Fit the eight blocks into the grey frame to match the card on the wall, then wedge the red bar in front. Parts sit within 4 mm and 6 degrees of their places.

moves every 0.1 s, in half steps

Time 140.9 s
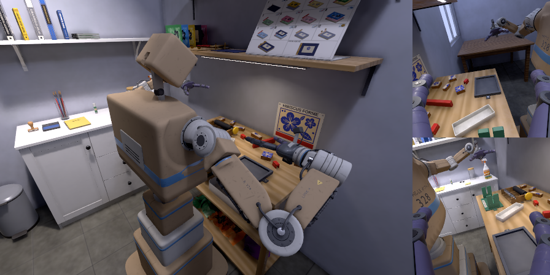C528 R551587411450507586585524547126t500426646i500574647e539601322 L485573538560507420420511441126t500575646i500426647e397576555

R498498498 L498498498t500499500i500501500
L496498501t500488500i500512500
L494496503
L494496503t500489500i500511500
Lt500493500i500504500
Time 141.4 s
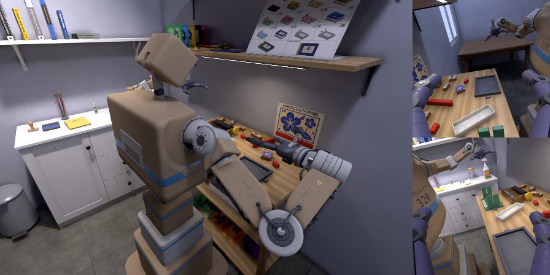C528 R551588411450507586585524547126t500426646i500574647e538601322 L484573539560507420420511441108t500563646i500438647e397575555

Li500504500
Lt500502501i500507501
Lt500490502i500527501
Lt500499499i500501499
L495498497t500487500i500517500
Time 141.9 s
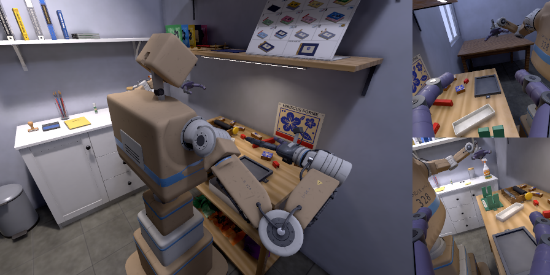C528 R551588411450507586585524547126t500426646i500574647e538601322 L484573539560507420420511441086t500555647i500453648e397575555

L495496495t500504498i500488498
Li500491499
hold
hold
hold
hold
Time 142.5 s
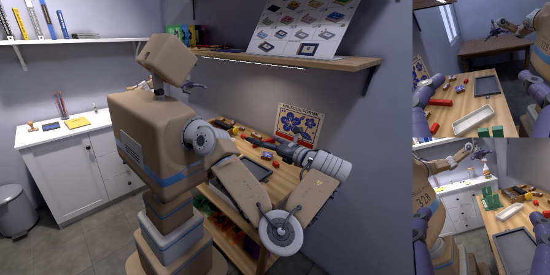C528 R551588411450507586585524547126t500426646i500574647e538601322 L484573539560507420420511441098t500558646i500443647e397576555

R498494498 L498494498
R498482498e508498513 L498482498e513486502
R498464498e514492522 L497464496e523472502
R498452498e517482523 L497454496e525460502
R498450498e516474521 L497450496e525456502
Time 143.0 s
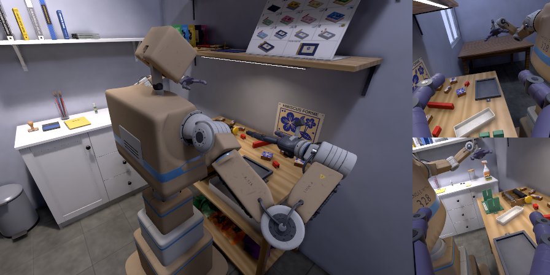C528 R551580411450507586585524547126t500426646i500574647e541599326 L484565539560507421420511440098t500558646i500443647e400571555

R498452500e514472520 L497452496e522454500
R498466500e507470515 L498466498e516460499
R498484498e504482509 Le508476499
L497496496
hold
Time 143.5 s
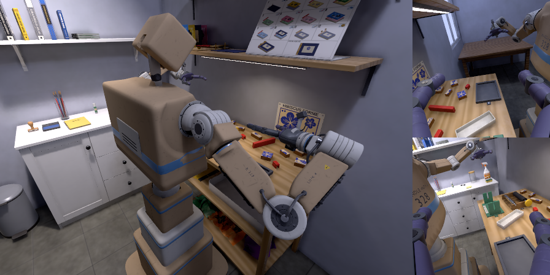C528 R552575411450507586585525547126t500426646i500574647e542594329 L484560539560507420420511441098t500558646i500443647e403563555

hold
hold
hold
L498500498502500498500
L500504502506498497500
L503508506511496494500
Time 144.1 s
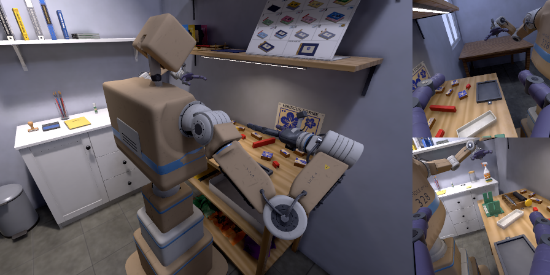C528 R552575411450507586585524547126t500426646i500574647e542594329 L484560539561508421421513441098t500558646i500443647e403563555

L504514509516496489500
L505520515523494483500e502500500
L508526519531494482500e506498501
L508534523537494479500e504498499
L509538529543494478500e502496500
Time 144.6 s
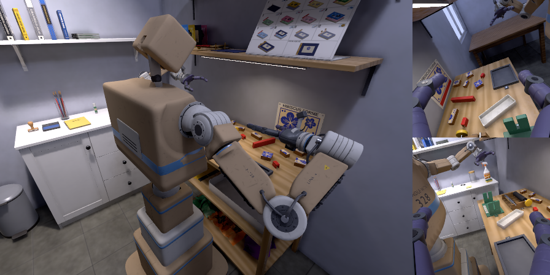C528 R552575411450507586585524547126t500426646i500574647e542595329 L487567544566516427427538443098t500558646i500443647e402563555

L507544535549494477500e498494498
L506550542556494475500e498500502
L502554546562498474500e500498500
L499558551567502476500e500496500
L496562556573504478500e498498502
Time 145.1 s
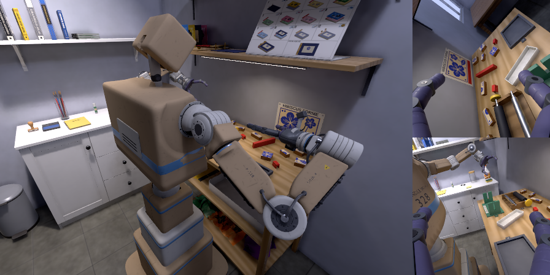C528 R552575411450507586585525547126t500426646i500574647e542595329 L489582556574534442442577472098t500558646i500443647e402563555

L489566561580508481500e496498499
L481568564585514484500e496498499
L476570569585520488500e500496500
L471570573586524492500e498498502
L461568574589530498500e494498501
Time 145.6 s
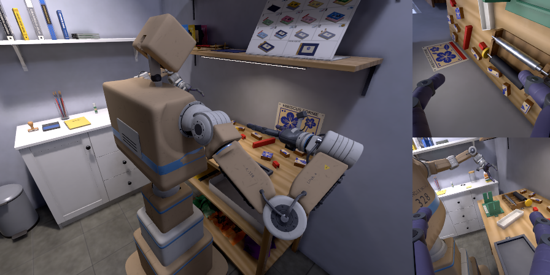C528 R552575411450507586585525547126t500426646i500574647e542595329 L484602575574559466456579542098t500558646i500443647e400562555

L451566576591536506500e496496501
L445562575585540511500e498496500
L437560577584544517500e494498503
L429556576582548524500e494502499
L424550573576552529500e496502501
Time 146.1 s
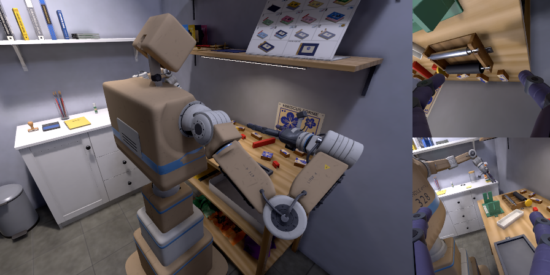C528 R552575411450507586585525547126t500426646i500574647e542594329 L469620597558581496480519596099t500558646i500443647e398562555

L419544570569554534500e498498502
L417536566562556539500e502494500
R498498498 L412530561557556542500e496496503
L411526557551556546500e493500497
L412520551543554547500e496500499
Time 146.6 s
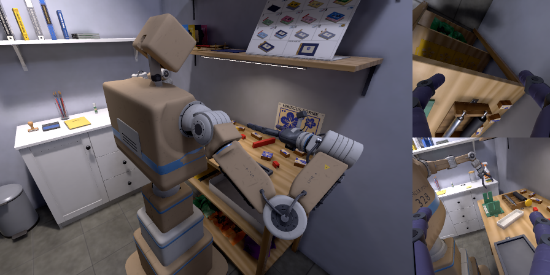C528 R551574411450507586585524547126t500426646i500574647e542595329 L446630615532592521534468589099t500558646i500443647e396561555

L415514546535552548500e504500501
L418508540529550548500e500498500
L423504534523546547500
L428500529518540543500
L435498524515536540500
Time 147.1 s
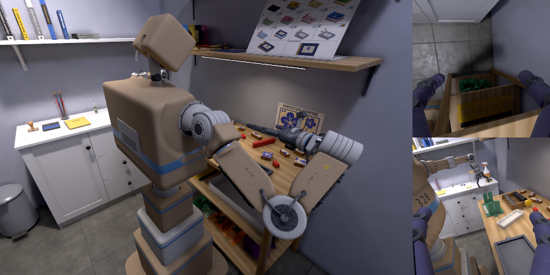C528 R551575411450507586585524547126t500426646i500574647e542595329 L424633626505593536580475555099t500558646i500443647e396561554

L442496519511532537500e500506498
L450494515508528533500
L457496512505522528500
L465494508504518522500
L476494504501512516500
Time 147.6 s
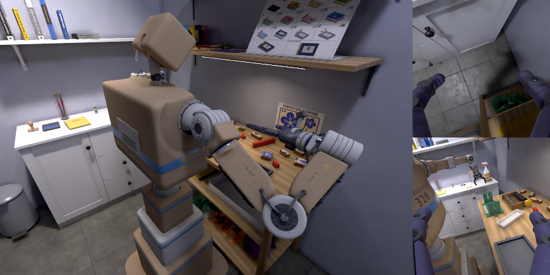C528 R551575411450507586585524547126t500426646i500574647e542594329 L411633631490590542594495534099t500558646i500443647e394561554

L486496503502506510500
hold
L498496498
L499496496500500500500
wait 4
L500496498
hold
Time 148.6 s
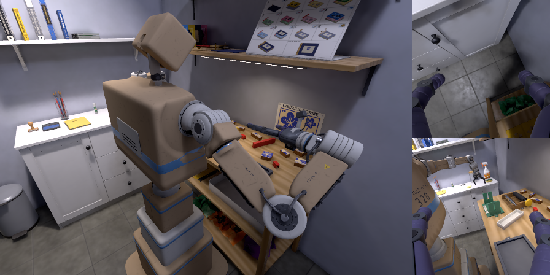C528 R551575411450507586585524547126t500426646i500574647e542594329 L409632632486589543596500530099t500558646i500443647e395561554

L500496498
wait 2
B499500498
B496499489
B491499474
B486499458
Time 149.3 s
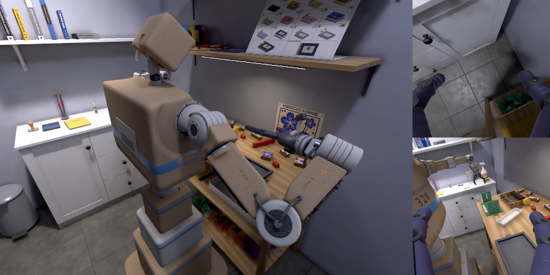C528 R549575404454507589587525543126t500426646i500574647e537594324 L418632632489589544597500525099t500558646i500443647e398561555

B481498445
B478497435
B476498430
B476498430
B477498433
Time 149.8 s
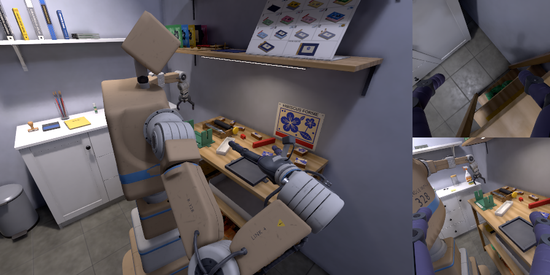C528 R534575375474507596594524523126t500426646i500574647e503594299 L456632626498589546600500503099t500558646i500443647e421561555

B479498441
B483498453
B489498468
B495499483
B499500490
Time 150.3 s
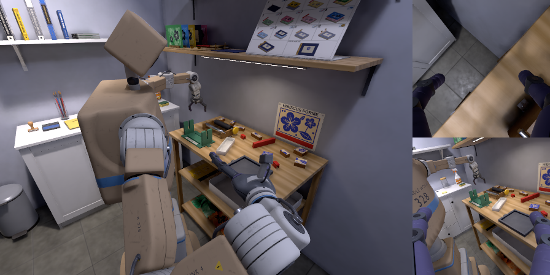C528 R520575357489507599597524509126t500426646i500574647e478594286 L481632617505589545599500488099t500558646i500443647e437561552

B499500481
B498499464
B498499449
B498499439
B497498431
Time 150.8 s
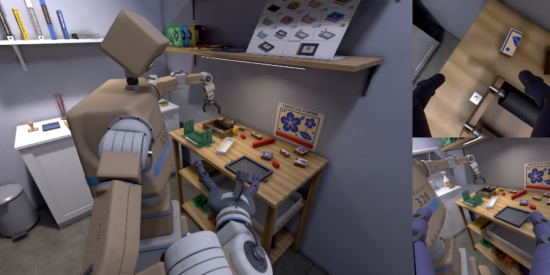C528 R511574345503507600597524495126t500426646i500574647e459594281 L508632608512589544597500474099t500558646i500443647e455561550

B497498428
B497499432
B498499439
B498499450
B499499464
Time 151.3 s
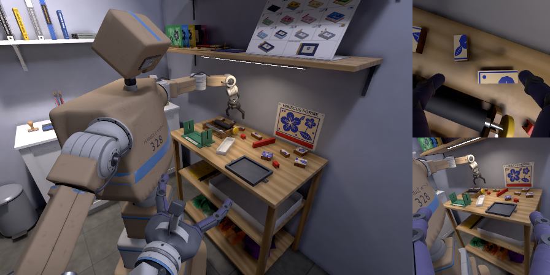C528 R491575327528507596593525471126t500426646i500574647e426594277 L552632582522589540587500451099t500558646i500443647e485561540

B499499481
hold
hold
hold
hold
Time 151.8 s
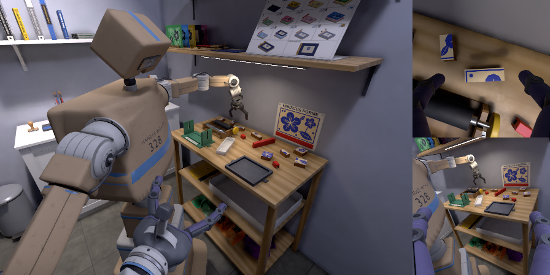C528 R489575326530507595592524470126t500426646i500574647e422594277 L556632580523589539586500449099t500558646i500443647e489561538

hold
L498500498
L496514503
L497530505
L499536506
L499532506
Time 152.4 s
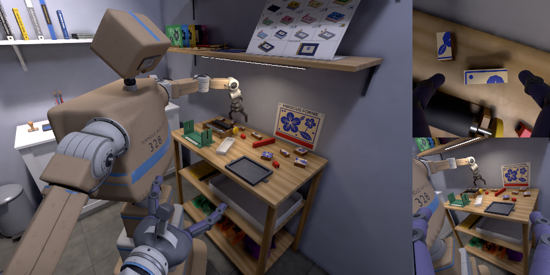C528 R489575326530507595592524470126t500426646i500574647e422594277 L556638581523589539586500449099t500558646i500443647e490563537

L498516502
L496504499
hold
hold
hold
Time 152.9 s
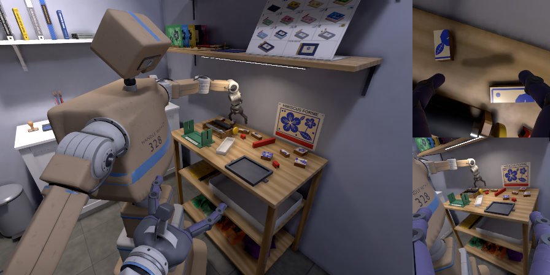C528 R489574326530507595592524470126t500426646i500574647e422594277 L555640581523589539586500449099t500558646i500443647e490565537

hold
L498490500493492497500t500489500i500507500
L498484500487482496500t500484500i500512500
L498480502482476493500t500487500i500512500
L498478500482472489500i500512500
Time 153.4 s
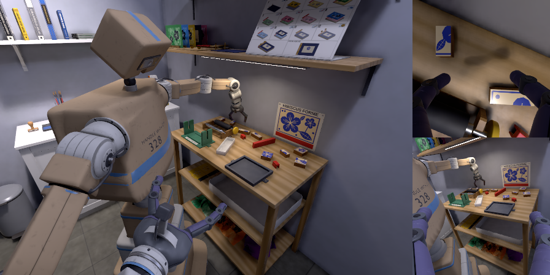C528 R489575326530507595592524470126t500426646i500574647e422594277 L556638581521591535591494459076t500545646i500452647e494564533

L496478501481472487500i500512500
L496478503481472485500t500498500i500512500
L496478503481472483500t500495500i500512500
L497476505480472481500t500489500i500505500e495488507
L495480507482472481500t500488500i500505500e469492532
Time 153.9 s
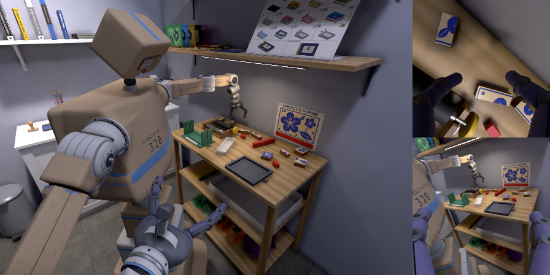C528 R489575326530507595592524470126t500426646i500574647e422594277 L556633582527593524596476486054t500539646i500468647e497561530

L496480509484472479500t500492499i500513497e461498540
L496480513484472481500t500497500i500502500e476498523
L499484514485472482500t500490498i500514497e496498503
L497492515485470486500t500499500i500495501e523496480
L493494516484468491500i500496501e516496487
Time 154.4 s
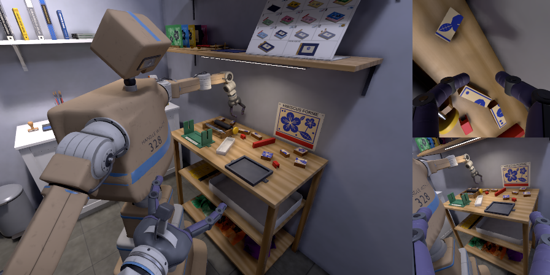C528 R489574326530507595592525470126t500426646i500574647e422594277 L556630586536591519590460516031t500526645i500478645e493560534

L483494507482466493500e479496520
L475498496481468495500t500502501e447496544
Re502500500 L470498491482468493500e436502548
L469500485482466493500
L472490489484466491500
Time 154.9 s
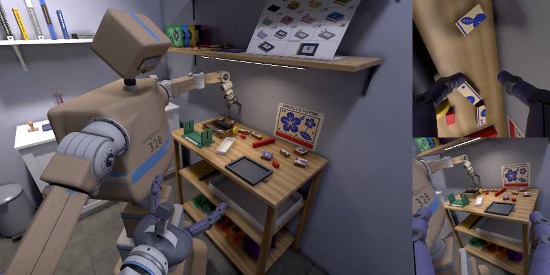C528 R489574326530507595592524470126t500426646i500574647e422594277 L551629585537591517578460549042t500530646i500471647e481560543

L473498487484468491500
L475496486482468491500
L475496484482468491500
L477496484480468493500
L477496488479470498500
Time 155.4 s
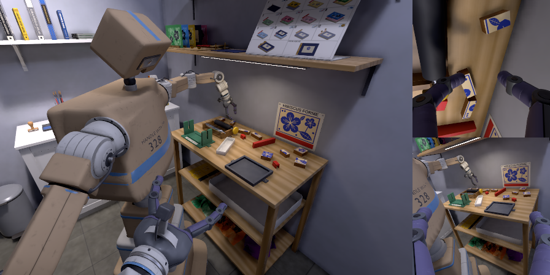C528 R489574326530507595592524470126t500426646i500574647e422594277 L545629582539591514556464575042t500530646i500471647e469561549

L480498489478470500500
L482498489478470502500
L481496487479470506500
L481496487479470506500
L482496489481468508500
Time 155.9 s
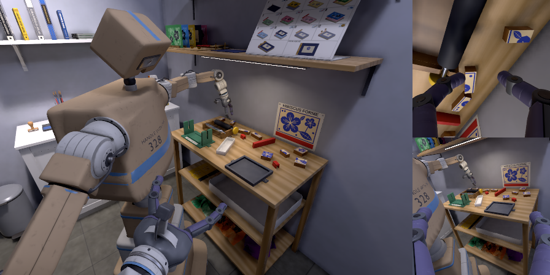C528 R489574326530507595592524470126t500426646i500574647e422594277 L540629579534594506533482593042t500530646i500471647e471560548

L482496489481468508500
L481498487483468509500
L483498487485470509500
L484496489487474508500e513488492
L488496492491480506500e509486494
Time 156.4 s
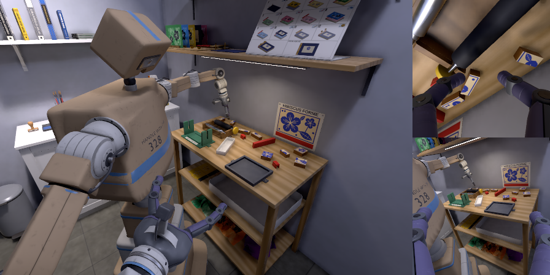C528 R489575326530507595592525470126t500426646i500574647e422594277 L536629576526597500507498600042t500530646i500471647e475559547

L491496496
L495498497498496502500
hold
hold
B500500499
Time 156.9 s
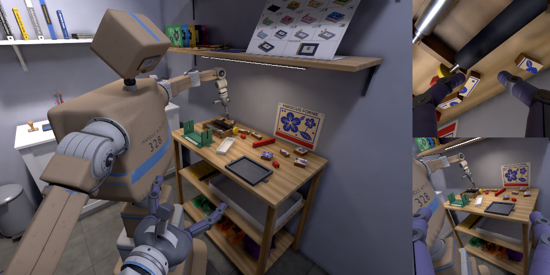C528 R489574326530507595592524470126t500426646i500574647e422594277 L535629576524597500501500600042t500530646i500471647e476558546

B496503494
B489509486
B482517476
B475523465
B469529457
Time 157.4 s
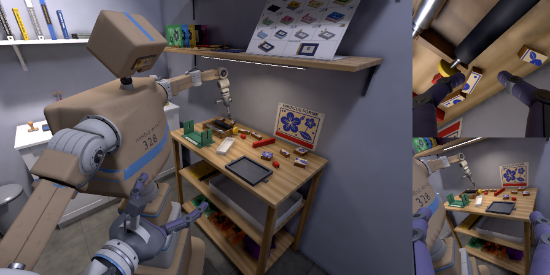C528 R476575329536507593590525464126t500426646i500574647e407594285 L540629575524597498508500600042t500530646i500471647e478558550

B463534449
B460537445
B457540440
B456542439
B457541440
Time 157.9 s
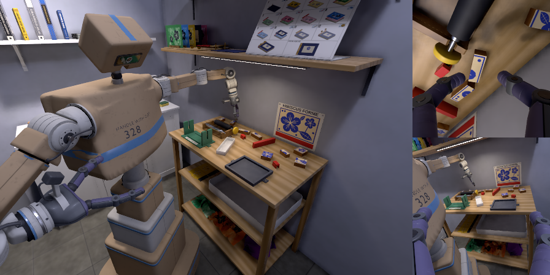C528 R440574344554507584580524446126t500426646i500574647e363594316 L553629572523597493528500596042t500530646i500471647e488558560

B458540441
B461536446
B465532452
B470528458
B476522467
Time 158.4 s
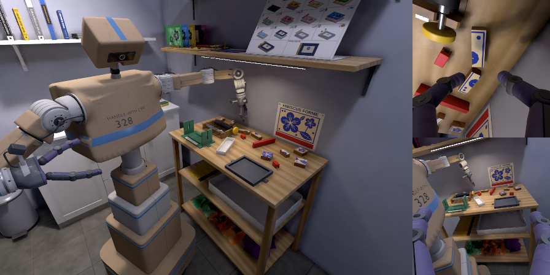C528 R411574365569507572569524431126t500426646i500574647e330594351 L564629567521597489546500589042t500530646i500471647e499558567

B483515477
B491508487
hold
hold
hold
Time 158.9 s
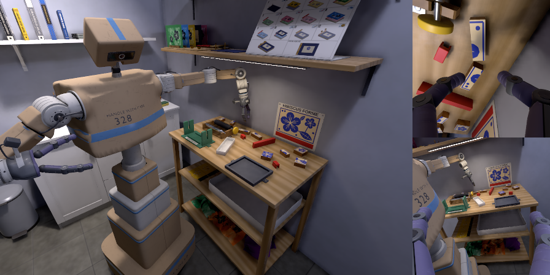C528 R404575370572507569565525428126t500426646i500574647e322594360 L567629565521597488550500586042t500530646i500471647e501558569

hold
hold
hold
hold
hold
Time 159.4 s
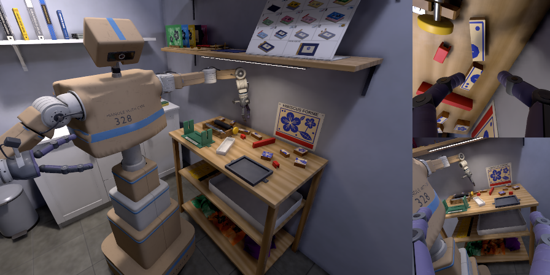C528 R404574370572507569565524428126t500426646i500574647e323594360 L567629566521597488550500587042t500530646i500471647e501558569

L500520502
L503544504
L504550501
L504540501
L500522502
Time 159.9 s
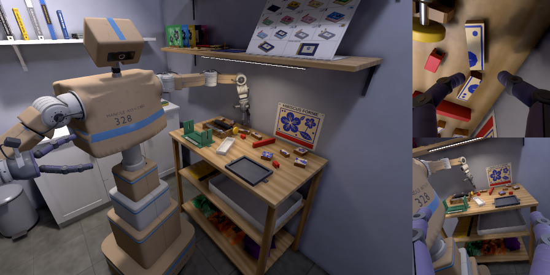C528 R405574370572507569565524428126t500426646i500574647e323594360 L568639566520597488550500587042t500530646i500471647e502562567

hold
hold
hold
L509506482500502498500t500499500i500501500
L519518468500504498500t500493499i500509498
